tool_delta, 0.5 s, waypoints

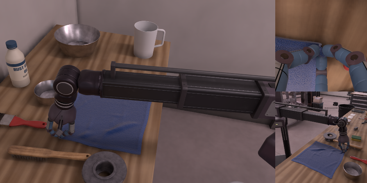R -215 710 599, -21 98 3, -88 -20 42, 4, tips 0 -11 146, 8 5 147, -8 5 147. Camera 733, 5 64 77, 100 -8 0

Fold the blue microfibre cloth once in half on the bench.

R491457450456513500521t500524485i471483476m529483476
